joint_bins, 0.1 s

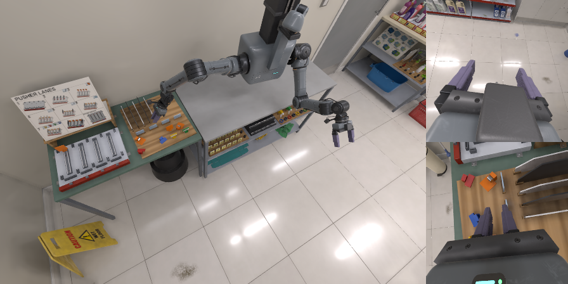R joints -44 131 -83 109 36 -23 7, 53 -800 995, 11 -59 -80, -98 -19 0, 24. L joints 33 2 -9 105 21 -86 -11, 675 219 1147, 78 0 -62, 0 -100 0, 94. Torso joints 457. Base. Camera 921 -723 2075, -46 20 -87, 33 94 4

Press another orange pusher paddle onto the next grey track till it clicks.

127 134 134 142 125 116 126 65 128 128 128 128 128 128 128 255 128 128 128 128
